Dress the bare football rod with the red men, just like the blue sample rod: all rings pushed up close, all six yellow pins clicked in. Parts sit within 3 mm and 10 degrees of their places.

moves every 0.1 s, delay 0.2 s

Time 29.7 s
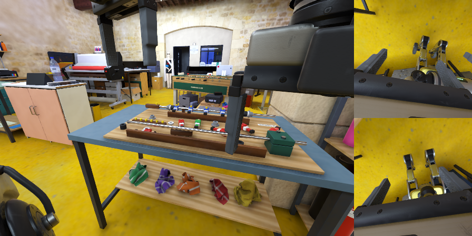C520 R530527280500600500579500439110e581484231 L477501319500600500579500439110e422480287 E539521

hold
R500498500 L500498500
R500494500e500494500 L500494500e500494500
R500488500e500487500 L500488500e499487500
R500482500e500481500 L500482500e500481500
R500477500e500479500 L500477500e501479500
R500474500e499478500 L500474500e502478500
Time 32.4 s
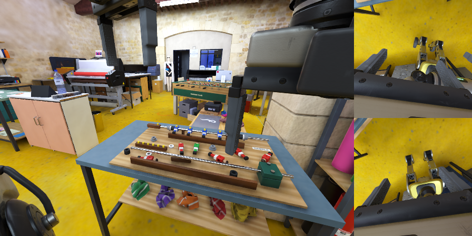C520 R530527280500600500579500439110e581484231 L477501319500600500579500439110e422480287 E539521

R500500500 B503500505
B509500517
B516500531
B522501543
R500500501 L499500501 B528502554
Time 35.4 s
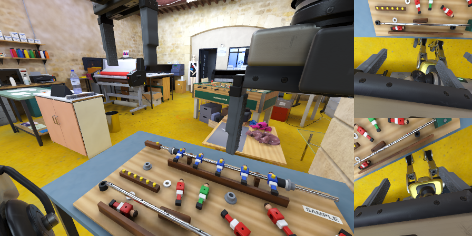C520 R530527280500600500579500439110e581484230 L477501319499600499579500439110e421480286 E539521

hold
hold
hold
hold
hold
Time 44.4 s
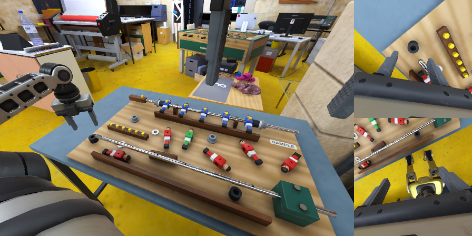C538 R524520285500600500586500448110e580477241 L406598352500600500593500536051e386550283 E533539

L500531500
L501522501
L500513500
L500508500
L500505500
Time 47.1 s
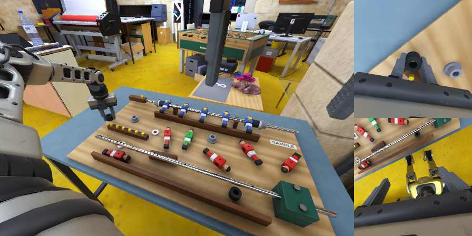C538 R524520285500600500586500448110e580477241 L413612383500600500594500535031e410525318 E533539

L500505499
hold
L500501500
hold
hold
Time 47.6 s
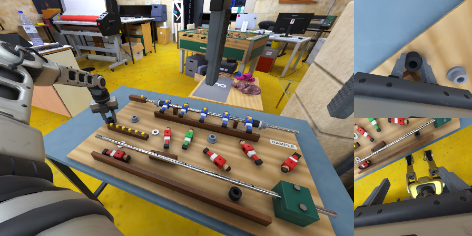C538 R524520285500600500586500448110e580477241 L413616383500600500594500535031e412525320 E533539

L500500500500500500518
hold
hold
hold
hold
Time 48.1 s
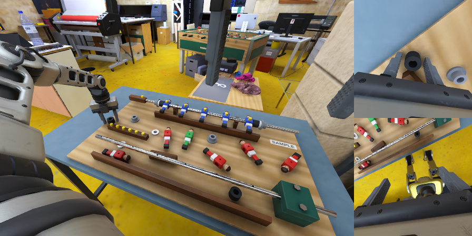C538 R524520285500600500586500448110e580477241 L413616383500600500594500535049e412525320 E533539

hold
L500492500
L501481499
L503469494500501500500
L505463488500503500500
L510469478500507500500e470499473
L514478471499511500500e464523467
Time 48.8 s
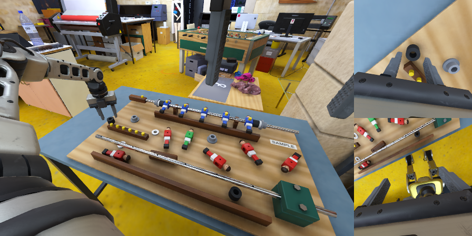C538 R524520285500600500586500448110e580477241 L414606381500600500594500534049e408522317 E533539

L518484468499513500460
L520488467500514500460e479568473
L520490465500514500460e489560476
L518493459500515500484e494544477
L522495455500517500500e495532477
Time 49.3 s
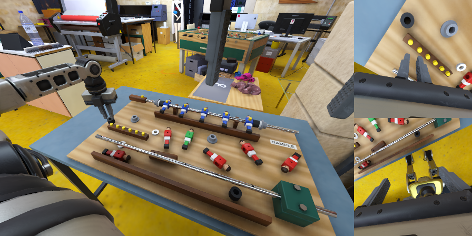C538 R524520285500600500586500448110e581477241 L424596365501600501599499512006e393540301 E533539

L523500452499518501500e494520478
L524505451499519501500e493509480
L523512454499517500500e492502481
L521519458499515499500e493504481
L515523469499511499500
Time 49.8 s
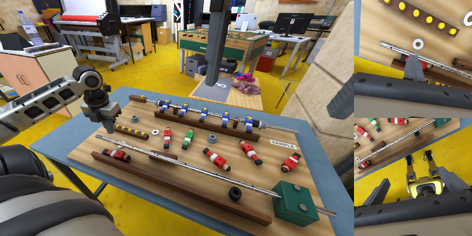C538 R524520285500600500586500448110e580477241 L438596339500600502597501477000e389556287 E533539

L508522484
L503515494499501500500
L501506498
hold
hold
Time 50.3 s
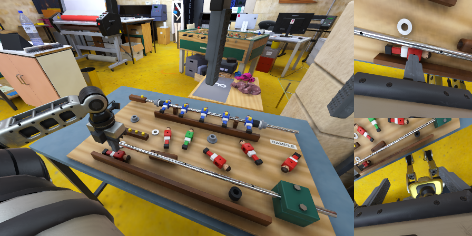C538 R524520285500600500586500448110e580477241 L442605330500600501595500467000e388558282 E533539

L500506500
L500511500
L499511499
L500508500500501500500
L500505500
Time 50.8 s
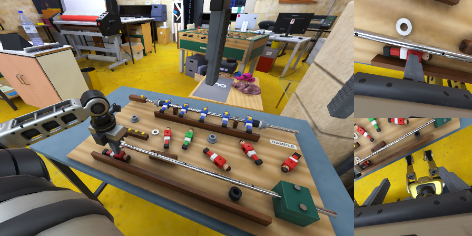C538 R524520285500600500586500448110e580477241 L442608330500600501595500467000e388558282 E533539

L500503501500500500500
hold
L499503501
L494503502
L488503504
L484503505
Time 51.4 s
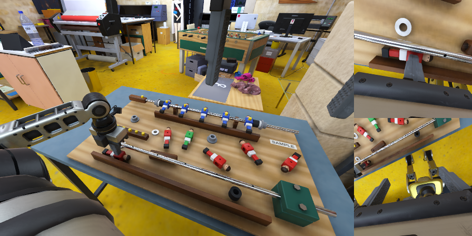C538 R524520285500600500586500448110e580477241 L442610330500600500594500467000e388558282 E533539

L483503506
L483503506
L483503506
L482503506
L482503506
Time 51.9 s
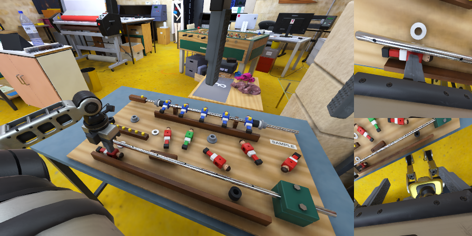C538 R524520285500600500586500448110e580477241 L434609333501600500594500467000e388560278 E533539

L482503507
L482503506
L482503506
L482503506
L483503506
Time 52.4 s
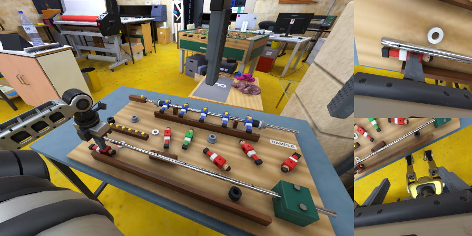C538 R524520285500600500586500448110e580477241 L425609336501600501594500467000e387561275 E533539

L485503505
L491503503
hold
L499501499
L499498499
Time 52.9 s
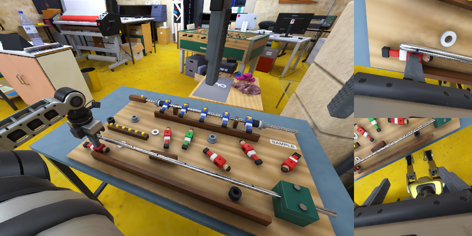C538 R524520285500600500586500448110e580477241 L418609339501600501594500467000e387562274 E533539

L500493499e499495501
L501490500
L500493500
L500498500
hold
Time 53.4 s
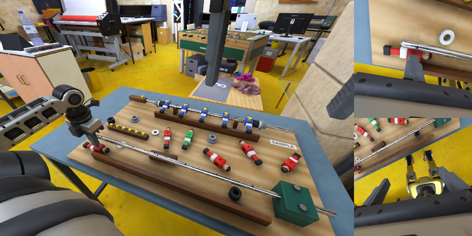C538 R524520285500600500586500448110e580477241 L418607338500600501594500467000e387561273 E533539

hold
L498493501501503500500
L496487502502508499500
L493488504505519496500
L491493505509529494500
L490497505510533493500
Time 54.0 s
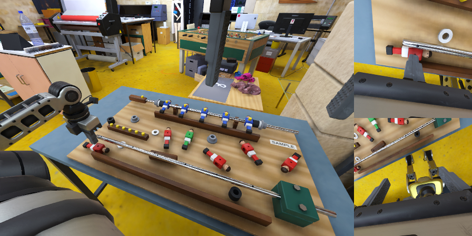C538 R524520285500600500586500448110e580477241 L417604339501600502592500462000e387561273 E533539

L491498505509534492540
L491499505507534491540
L491500504506534490540
L492500502505535489510
L492501501504535488500
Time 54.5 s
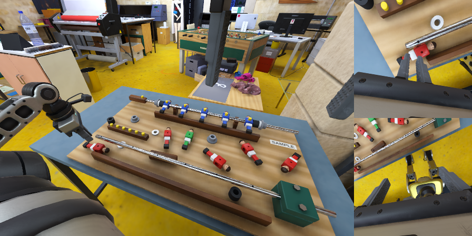C538 R524520285500600500586500448110e580477241 L412602341520597512554499416031e387564266 E533539

L491502501502534488500
L491504500501533489500
L494506500500526491500
L496507499500518494500
L497505499500509497500e499494507
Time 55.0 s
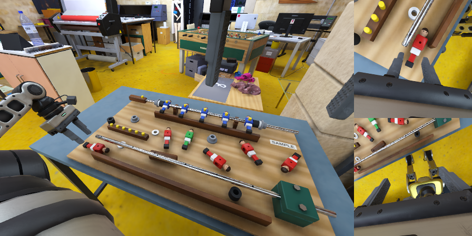C538 R524520285500600500586500448110e581477241 L407602342545589496492500400041e388562273 E533539

L499502500
hold
hold
L504506499500501501500
L508513497
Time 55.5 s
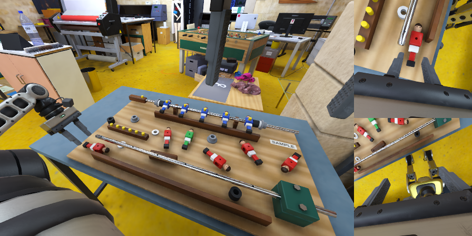C538 R524520285500600500586500448110e580477241 L406604342549586488476500403041e387560277 E533539

L510516497
L509516497
L508514498
L507511498
L505508499
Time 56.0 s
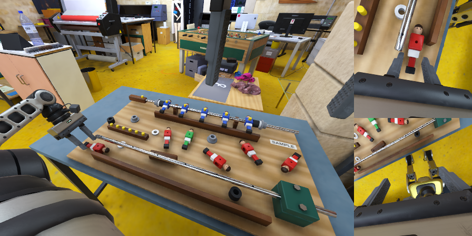C538 R524520285500600500586500448110e580477241 L410611341548587487475500403041e388562275 E533539

L503505499
L502504499
hold
L500501500
L500500501500500500460
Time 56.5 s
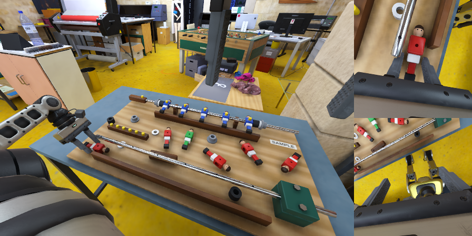C538 R524520285500600500586500448110e580477241 L413615340548587487475500403041e389564275 E533539

hold
L500500500
hold
hold
hold
L500500500500500500510
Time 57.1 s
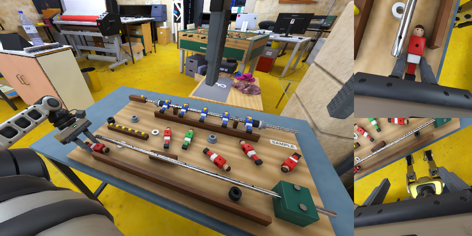C538 R524520285500600500586500448110e580477241 L413615340548587487475500403031e389564275 E533539

hold
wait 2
L499500500
L498500501
L498500501
hold
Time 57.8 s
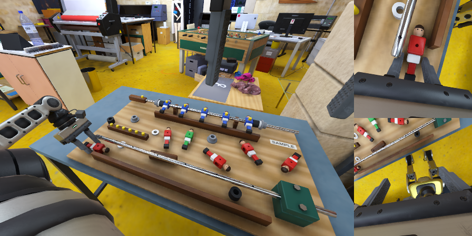C538 R524520285500600500586500448110e580477241 L413615340548587488475500403041e389564275 E533539

hold
L500500500500500500460
hold
hold
hold
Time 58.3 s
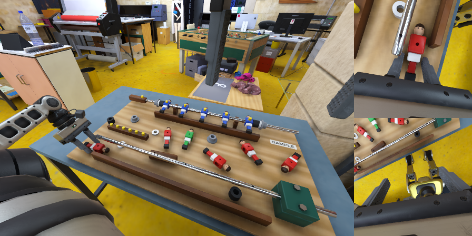C538 R524520285500600500586500448110e580477241 L412615340548587487475500403026e389564275 E533539

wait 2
L495492501
L490483502
L488478503
L487476504
L489476505
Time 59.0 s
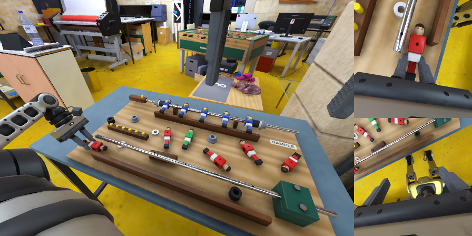C538 R524520285500600500586500448110e580477241 L410612341548587488475500403025e388563275 E533539

L493478506
L504480512500498500500e499489511
L517482519500497500500
L531487524500495500500
L541493528500492500500
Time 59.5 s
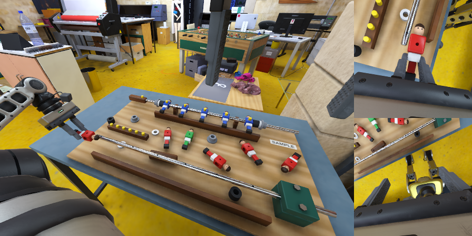C538 R524520285500600500586500448110e581477241 L406599344549587488476500403025e387558279 E533539

L546499529500490500500
L549503529501490499500e505482522
L550507528501490499500
L549511527500491499500
L545513524500491499500
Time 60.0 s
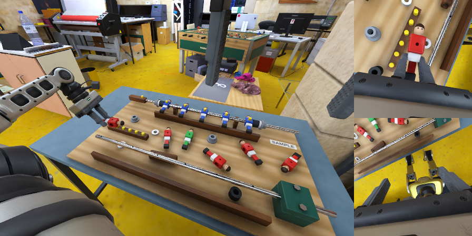C538 R524520285500600500586500448110e580477241 L428596360550587495490500400025e390551291 E533539

L539515522501491500500e524441537
L533519520501492500500e533452537
L530525517501494500500e534477533
L522524513501496500500e526494523
L512520507
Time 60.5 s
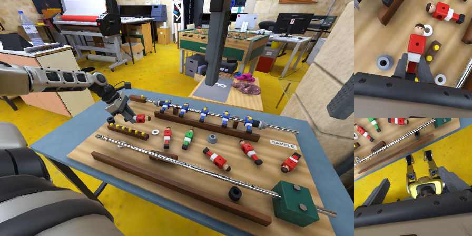C538 R524520285500600500586500448110e580477241 L451604373550587503506500400025e400525310 E533539

L505514503
L501509501
L500506500
L500504500500499500500
L500502500
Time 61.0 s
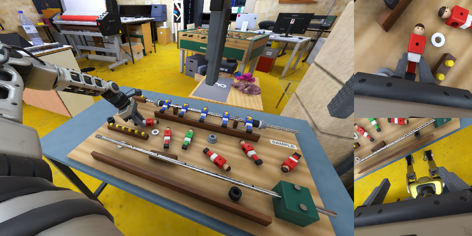C538 R524520285500600500586500448110e580477241 L457614377550587505510500400025e409525318 E533539

L500501499
hold
hold
L500500500500500500516
hold
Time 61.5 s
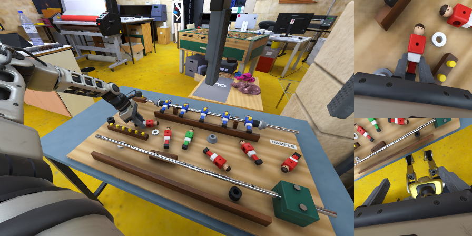C538 R524520285500600500586500448110e580477241 L457615376550587506511500401025e409525318 E533539

hold
hold
hold
L500492500
L500483499
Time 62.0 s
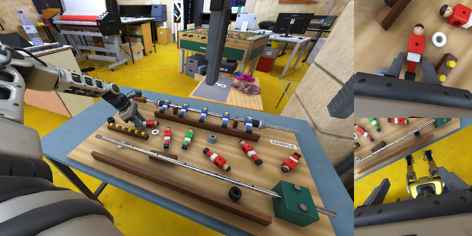C538 R524520285500600500586500448110e580477241 L457615376550587506511500401041e409525318 E533539

L503471495500498501500
L507464489499494503500
L512469481498487506500
L516478475498481509500e497470488
L519482471497476510460e515452494
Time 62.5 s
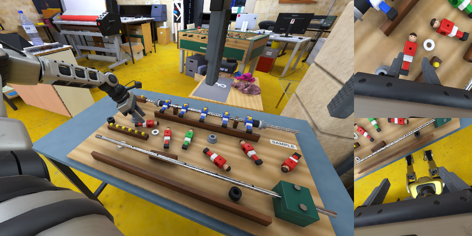C538 R524520285500600500586500448110e580477241 L460602373546588508518500402041e404521313 E533539

L521486466495473511500
L522491462493471511500
L523495458491470511500e565446502
L523500456490469510500e558465502
L525504456490469509500e546484505
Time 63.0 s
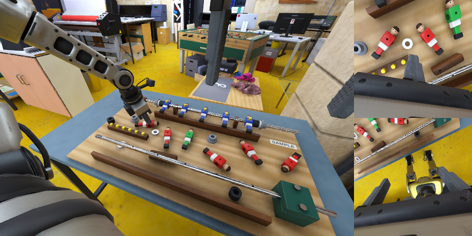C538 R524520285500600500586500448110e580477241 L471594355521596516561500421000e419493311 E533539

L524510458489471508500e532500510
L522517463490475506500e520513517
L517520472493482503500e512519519
L510520484496490501500e506519516
L504515493498496500500e502515511
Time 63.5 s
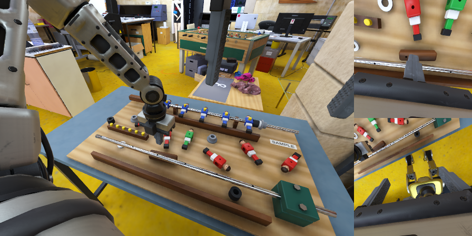C538 R524520285500600500586500448110e580477241 L484600333500600503592501461000e442486316 E533539

L501507498
hold
hold
L500500500
L500503500
L500509500e497511507
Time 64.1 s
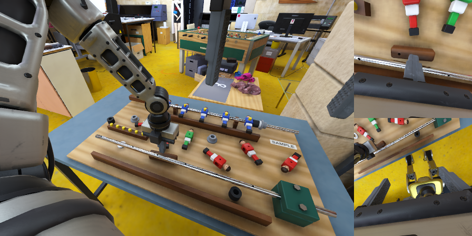C538 R524520285500600500586500448110e580477241 L486605330500600500594500467000e444491321 E533539

L501512500e494516509
L500510501e496513507
L500507500e497509505
L500505500e496507504
L500503500e496506502
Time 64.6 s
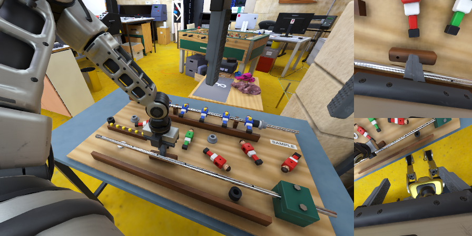C538 R524520285500600500586500448110e580477241 L486609330500600500594500467000e443496324 E533539

hold
L503502501
L509502502e502508505
L515502502e502513507
L517502503e504514507
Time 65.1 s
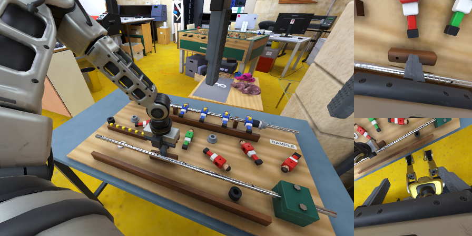C538 R524520285500600500586500448110e580477241 L487610330500600500594500467000e441499325 E533539

L518502503e505514507
L519502503e506514507
L518502503e508512506
L517502503
L514502502
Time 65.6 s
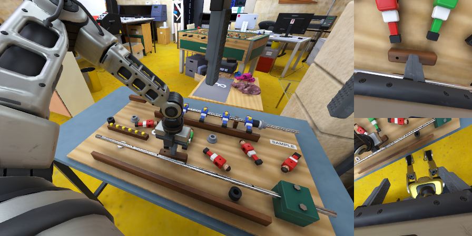C538 R524520285500600500586500448110e580477241 L497610332500600500594500467000e443505328 E533539

L507502501
L502501501
L499499500
L499495500
L500490500
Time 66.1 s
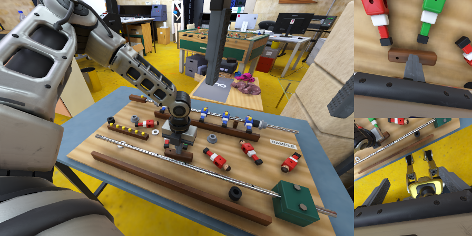C538 R524520285500600500586500448110e580477241 L501610332500600500594500467000e447507329 E533539

L500490500
hold
hold
hold
L497492503500500500540
